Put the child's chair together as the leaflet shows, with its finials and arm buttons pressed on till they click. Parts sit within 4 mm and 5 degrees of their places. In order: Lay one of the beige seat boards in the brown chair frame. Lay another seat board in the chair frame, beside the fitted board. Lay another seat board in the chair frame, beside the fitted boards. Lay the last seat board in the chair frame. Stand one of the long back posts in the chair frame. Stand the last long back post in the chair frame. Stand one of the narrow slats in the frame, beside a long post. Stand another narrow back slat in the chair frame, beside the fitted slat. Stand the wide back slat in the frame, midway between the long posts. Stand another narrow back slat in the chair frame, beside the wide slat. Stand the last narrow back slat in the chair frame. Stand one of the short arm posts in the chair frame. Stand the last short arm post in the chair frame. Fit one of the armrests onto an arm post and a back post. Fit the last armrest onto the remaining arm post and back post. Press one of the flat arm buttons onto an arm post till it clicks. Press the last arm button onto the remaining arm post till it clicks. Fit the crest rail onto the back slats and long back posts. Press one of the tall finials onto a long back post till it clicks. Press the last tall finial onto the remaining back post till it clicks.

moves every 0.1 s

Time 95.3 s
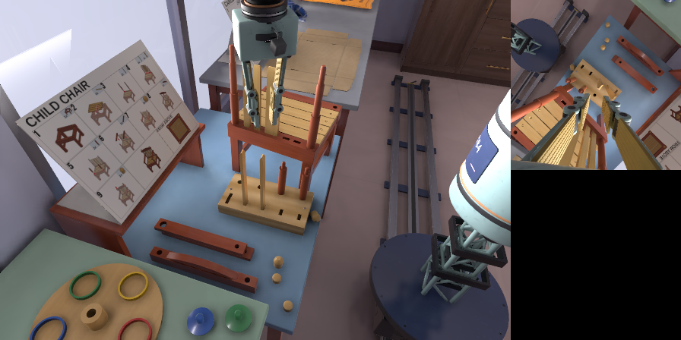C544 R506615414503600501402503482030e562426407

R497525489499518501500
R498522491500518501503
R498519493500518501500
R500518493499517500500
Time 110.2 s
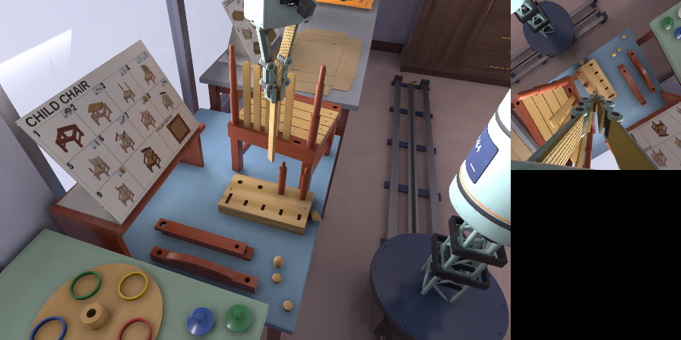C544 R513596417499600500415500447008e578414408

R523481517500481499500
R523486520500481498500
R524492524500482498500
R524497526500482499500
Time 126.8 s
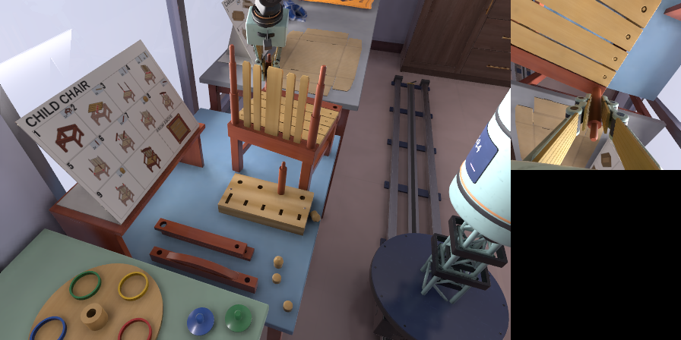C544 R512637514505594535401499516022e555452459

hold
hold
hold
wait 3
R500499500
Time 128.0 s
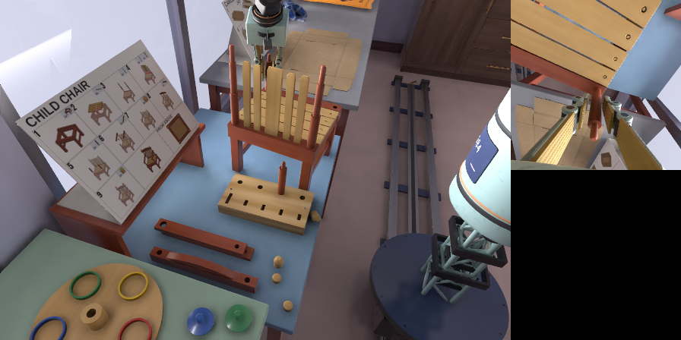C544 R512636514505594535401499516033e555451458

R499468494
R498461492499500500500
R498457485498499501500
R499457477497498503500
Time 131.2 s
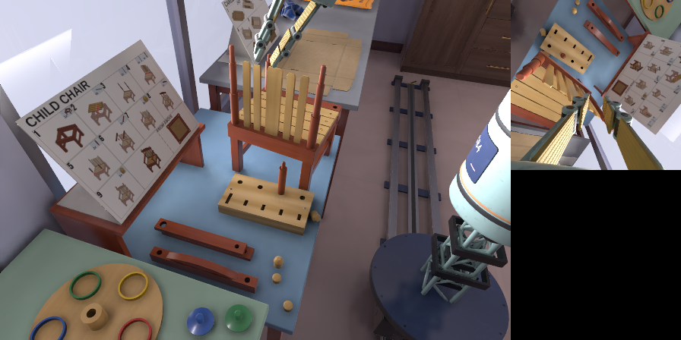C544 R508585437457590513410460483034e596404414

R507524475505495499500
R510535474506495497500
R512545476506495494503
R514551478506495493500
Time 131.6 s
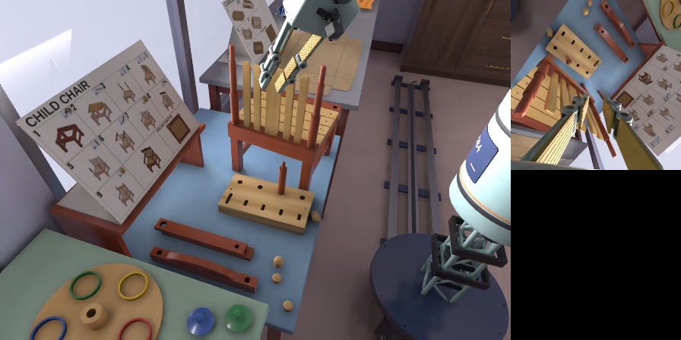C544 R512600427460590518410466473035e582411407

R515551482506495492500
R515552484506495491500
R514554485506495490500
R512554487505495491500
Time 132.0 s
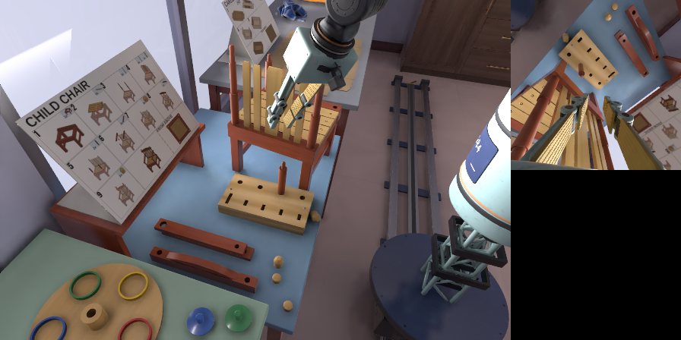C544 R518623420470592524409480463036e560428399

R511553488505496492500
R510554491505496492500
R509552493504497492500
R508546497502498494500
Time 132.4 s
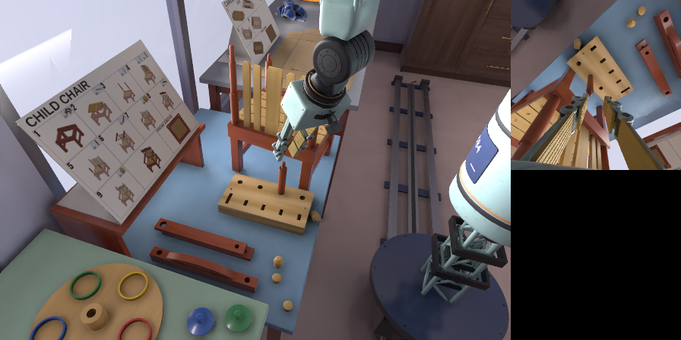C544 R523646416480593529410494457036e541449391

R505537499501499495500
R504527501501500497500
R503520503500500498500
R502517504500500499500
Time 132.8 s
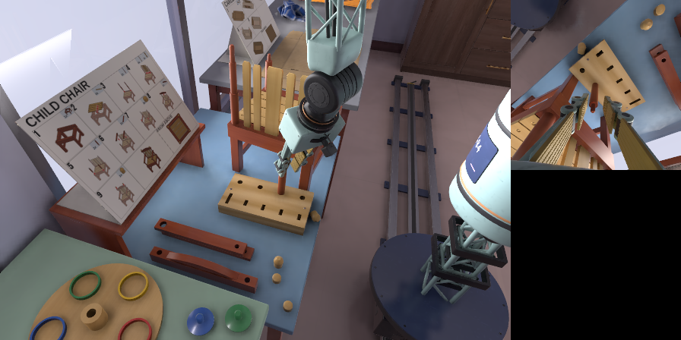C544 R525659416484594531410499456036e532462389

R500517505500500499500
R499518505
R498518506
R497517506
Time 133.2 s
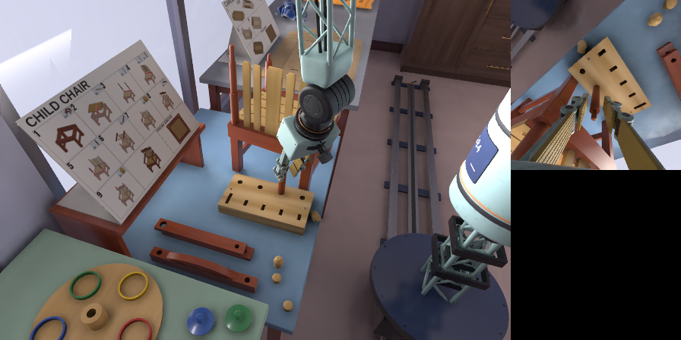C544 R525667418486594531410501457036e528470392

R497514505
R499507503
hold
hold
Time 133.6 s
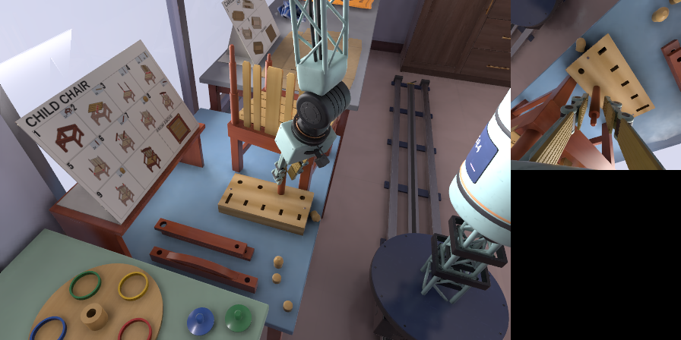C544 R524671420485594531410500457036e526474393

R500500500
hold
R500503501
R499508503
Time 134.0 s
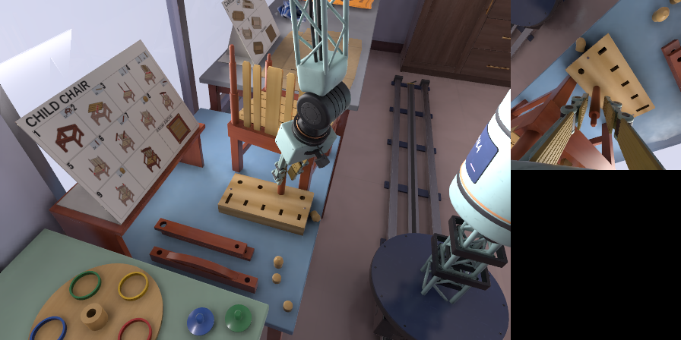C544 R524671420485594531410500457037e525474393

R498511505
R498512505
R498511504
R498511503499500501500
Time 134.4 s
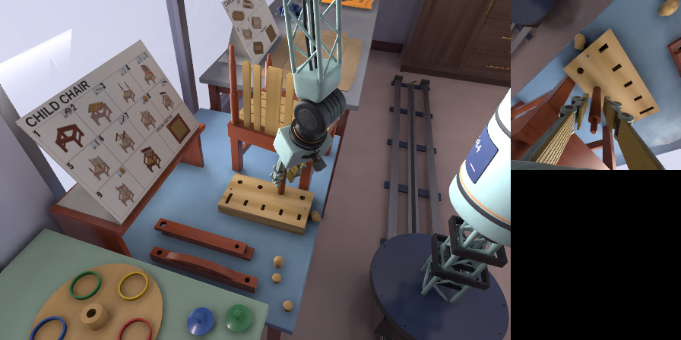C544 R523676422485594531410500457036e523479395

R498510503
R499510503
R499507502500500500500
hold
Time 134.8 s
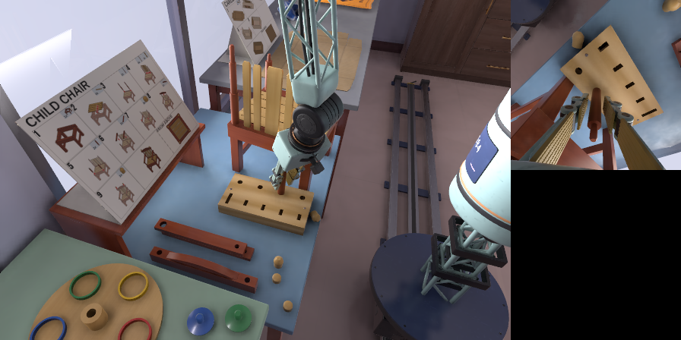C544 R522680423485594531410500457036e521483397

R500500500
R500500500500500500476
hold
hold
hold
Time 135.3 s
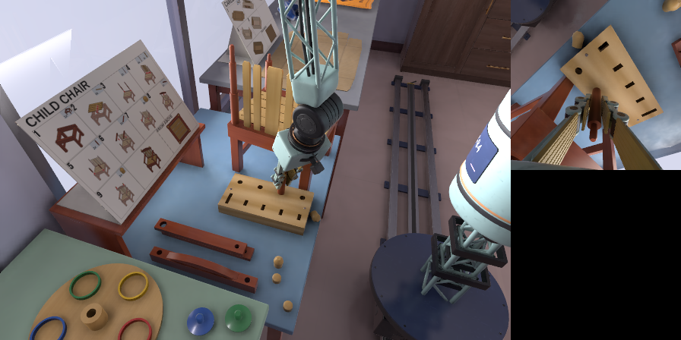C544 R522680423485594531410500457023e521483397

hold
hold
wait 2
R500492500
R500484500
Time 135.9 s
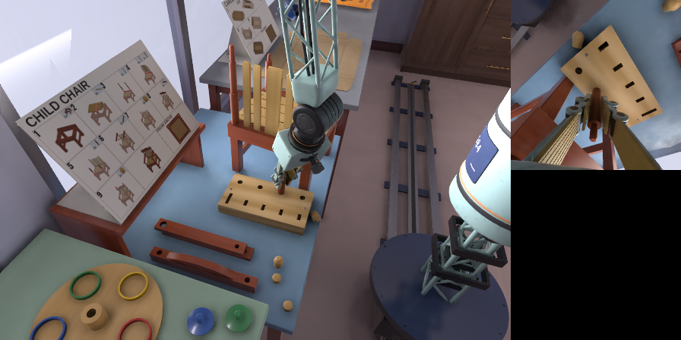C544 R522679423485594531410500457022e522482397

R500477500
R498474500500500501500
R493466501500500502500
R489458501500500504500
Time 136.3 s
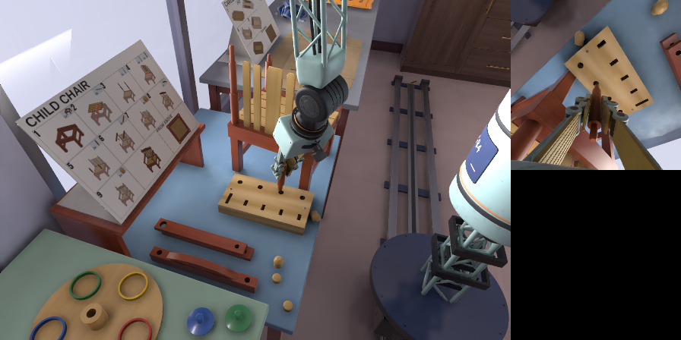C544 R521667423483594530410497456022e527470398

R488452501500500505500
R488448501501500506500
R490447502501501507500
R492447502501501507500
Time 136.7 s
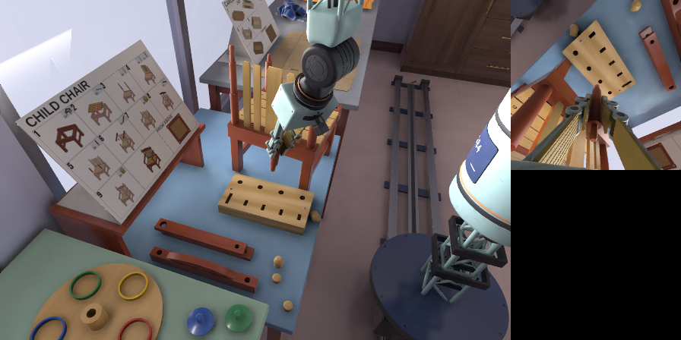C544 R516645423475592530410490457022e541449398

R493447502501500507500
R495446503501500506500
R497446504501501506500
R499446504501501507500
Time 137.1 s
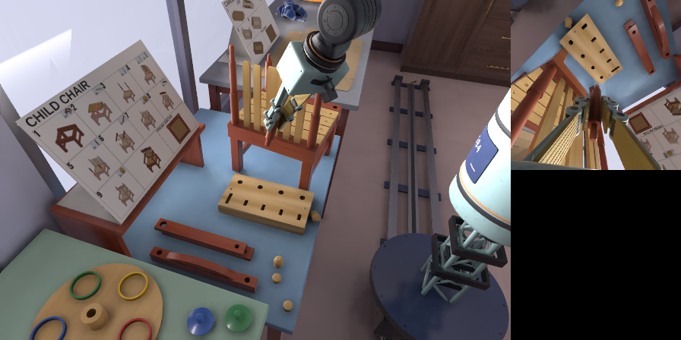C544 R514622425466589531412481457022e558429398

R500447505501501507500
R502447506501501507500
R504447508501501507500
R506448509501501507500
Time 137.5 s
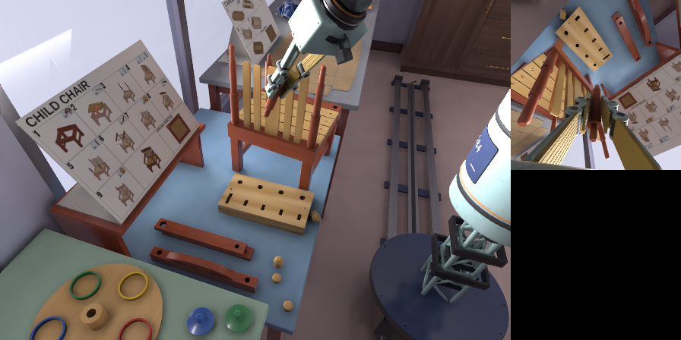C544 R515599427457585532414472458022e580412399

R508448513501502507500
R511450517501503507500
R515457524502504506500
R519465531502505504500
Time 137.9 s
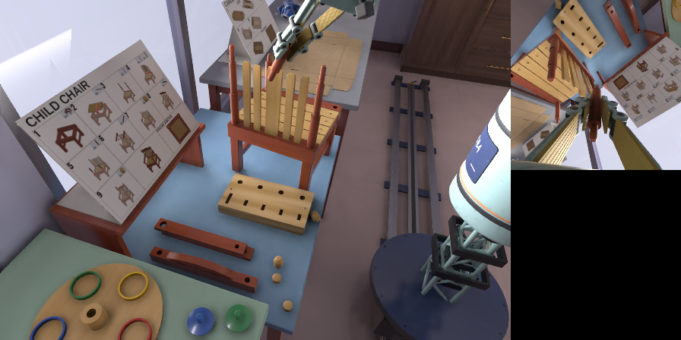C544 R520577434450580534415464460022e603399402

R524481538502506501500
R528498542502508498500
R527514542502508495500
R528524540501508493500
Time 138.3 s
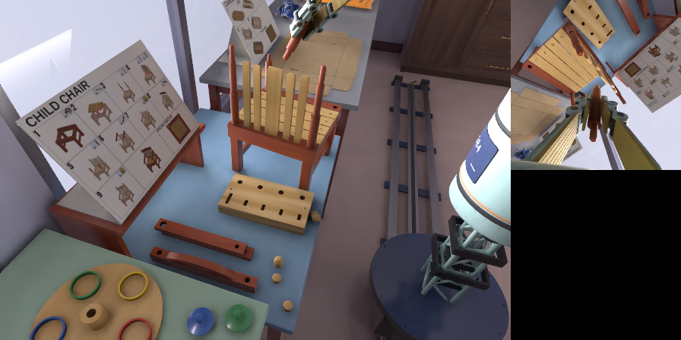C544 R531574451454580538412465468022e611396409

R529531537500508492500
R530535534500508491500
R529537531500508490500
R529538529499508490500
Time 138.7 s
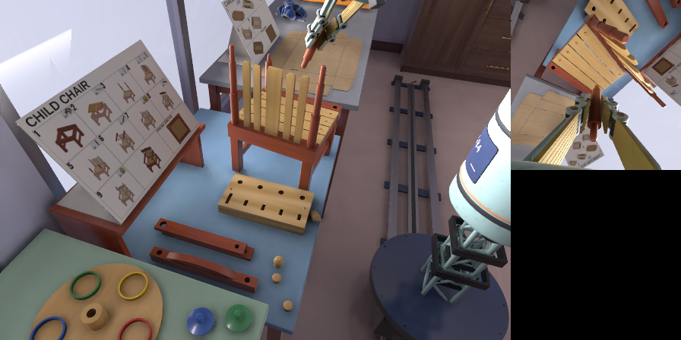C544 R543588466467585540406475477022e601402421

R529540527498507491500
R530541525498507491500
R530542523498506491500
R529543521497506491500
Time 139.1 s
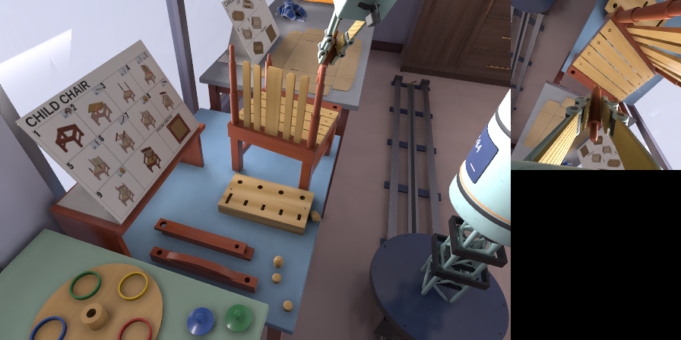C544 R556604477482590539402486487022e589412435

R528542518497506491500
R525539514497505492500
R521532509498504493500
R516526504498502495500
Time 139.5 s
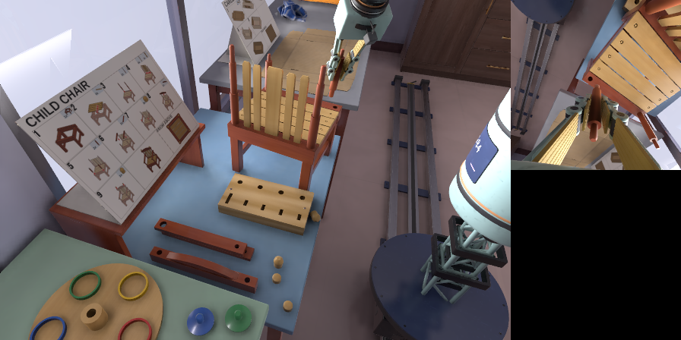C544 R566621483494593536400496494022e579424449

R512519500498501496500
R508513499499501497500
R505507499
hold
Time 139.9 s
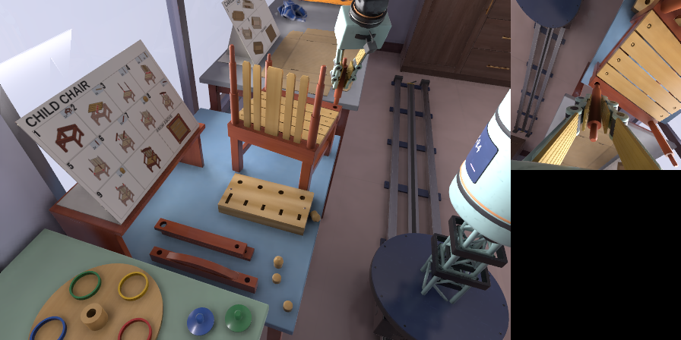C544 R570627483498594534400500495022e574429453

hold
hold
R499503500
R499507500
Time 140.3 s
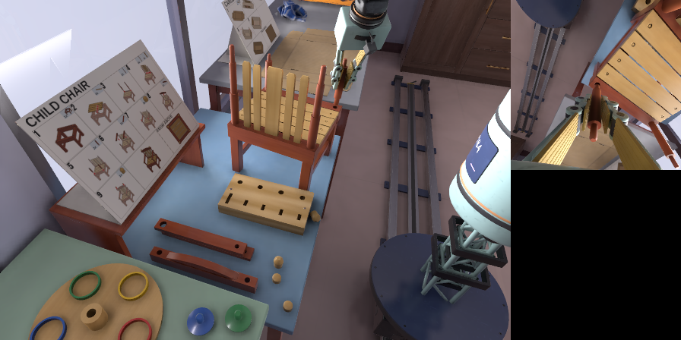C544 R570628483499594534400500496022e574430453

R499510500
R500510500
R500509500
R500509500
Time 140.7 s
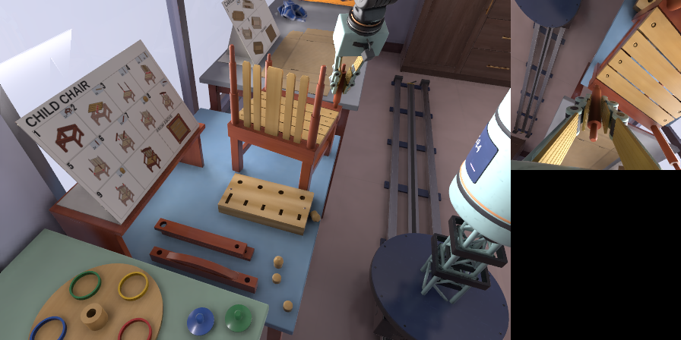C544 R570632483499594534400500496022e570434455

R500510500
R500510500
R500509500
R500508500
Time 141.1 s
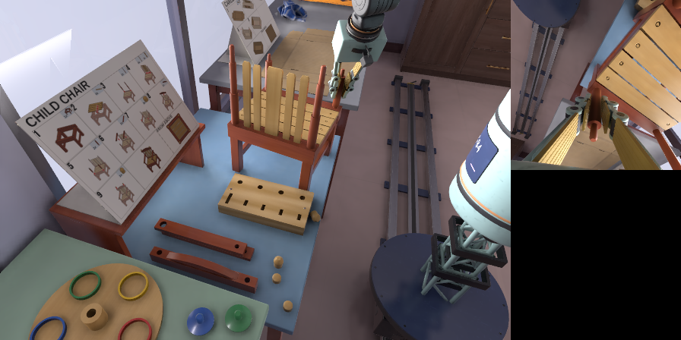C544 R570636483499594534400500496022e567438457

hold
hold
hold
hold
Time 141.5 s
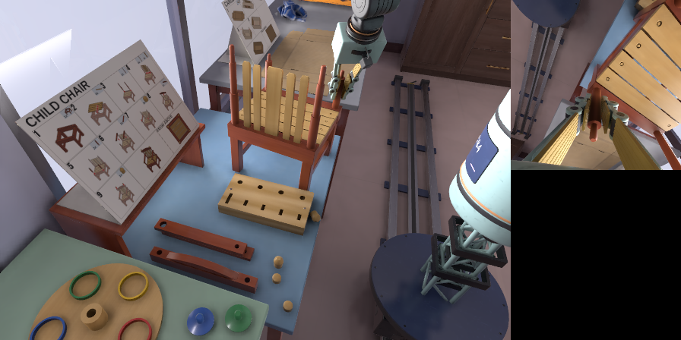C544 R570637484499594534400500496022e566439458

R500500500500500500511
hold
hold
hold
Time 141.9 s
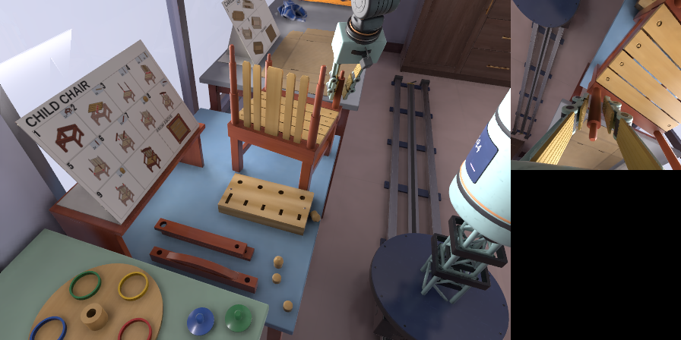C544 R570637483499594534400500496034e566439458

hold
hold
R500492498
R500482496
R501469494
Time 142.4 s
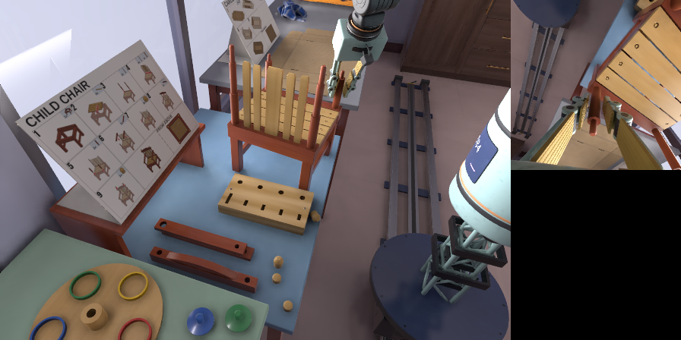C544 R570634483498594534400500495034e568436455

R498461494501500501500
R488456495501499504500
R477455498502497507500
R470454500503496508500
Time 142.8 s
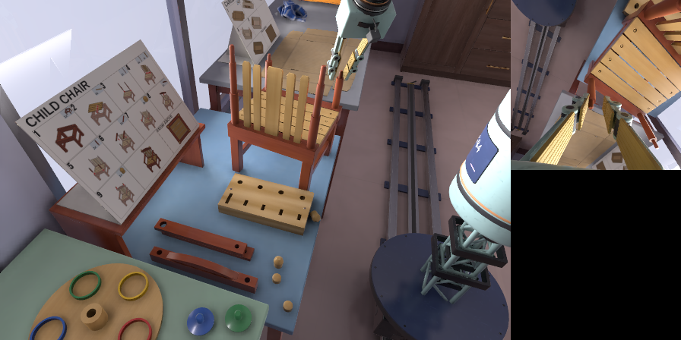C544 R565615480492593536400494493035e583419444

R467453499503496509500
R465453496503495509500
R466455496503495510500
R465456493502494510500
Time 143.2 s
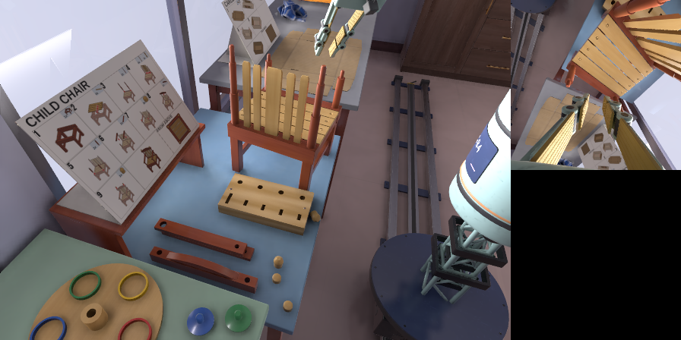C544 R551595479479590539402483487034e598406432

R464456490502493510500
R462458487501492509500
R461461483501491508500
R460466477500490507500
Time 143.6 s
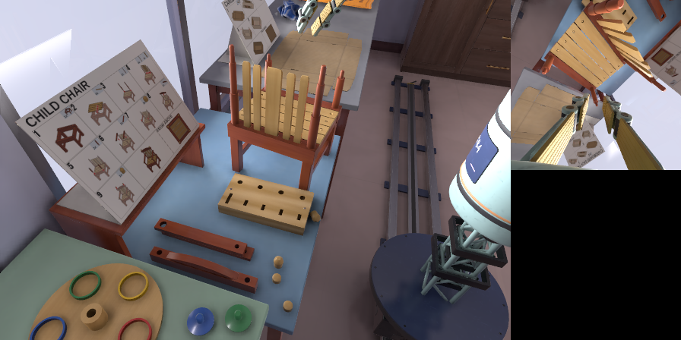C544 R536578473465586538407472476034e611398422

R459470471499488506503
R460479465498486504503
R461489461497485502500
R465503457495485499500
